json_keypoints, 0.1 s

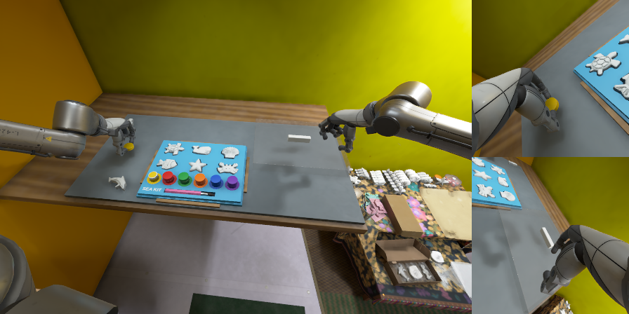R 697 -139 110, 2 2 -100, 65 76 2, 27, tips 15 20 122, 17 81 123, 7 47 80, -11 43 71. L 560 535 52, 3 1 -100, -99 -12 -3, 15, tips 16 -27 122, 18 -71 123, 7 -47 71, -11 -44 63. Base. Head 15 46. Camera 114 23 574, 68 18 -71, 26 -96 0
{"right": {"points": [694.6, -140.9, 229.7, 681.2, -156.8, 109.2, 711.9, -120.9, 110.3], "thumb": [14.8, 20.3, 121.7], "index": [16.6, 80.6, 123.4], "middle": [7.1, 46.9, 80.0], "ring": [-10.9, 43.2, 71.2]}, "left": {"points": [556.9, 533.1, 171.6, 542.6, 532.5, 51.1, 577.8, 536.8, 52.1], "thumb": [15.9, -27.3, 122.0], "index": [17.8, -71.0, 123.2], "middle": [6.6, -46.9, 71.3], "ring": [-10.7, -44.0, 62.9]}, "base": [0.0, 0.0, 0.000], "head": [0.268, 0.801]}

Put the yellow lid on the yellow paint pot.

{"right": {"points": [695.2, -140.7, 228.8, 681.6, -156.7, 108.3, 712.4, -120.7, 109.4], "thumb": [14.7, 20.2, 121.7], "middle": [7.1, 46.9, 79.4], "ring": [-10.9, 43.2, 71.3]}, "left": {"points": [527.5, 484.9, 179.6, 519.8, 485.0, 59.4, 540.7, 484.1, 59.9], "thumb": [15.8, -33.0, 120.9], "index": [18.1, -65.0, 121.2], "middle": [6.5, -46.9, 69.4], "ring": [-10.7, -44.4, 61.0]}}
